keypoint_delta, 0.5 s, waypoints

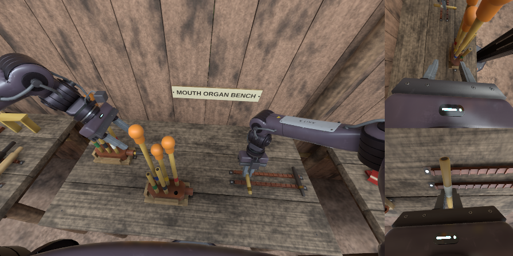R 251 668 295, -4 96 -29, 100 3 -3, 15. L -219 411 305, 59 80 -8, -12 -1 -99, 52. Base. Camera 732, 0 76 65, 100 0 0

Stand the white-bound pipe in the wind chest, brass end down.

R415458411476499605445504616 L500500500500500500500500500 B500500500
